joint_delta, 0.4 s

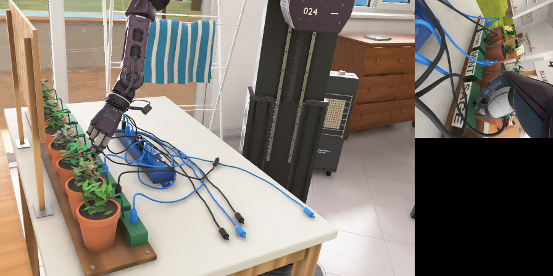R joints -37 73 -18 84 -35 -20 91, 272 -553 67, 2 -46 -89, 100 4 0, 2, tips 13 34 103, 19 43 104, 5 54 107, -8 35 49, -18 34 45. Torso joints 816. Base. Camera 1209 -298 536, -92 3 -40, -1 100 9

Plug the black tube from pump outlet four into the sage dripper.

R459533523526511486521518t500490501i500514502m500504499r500499504l500500500 B500500500
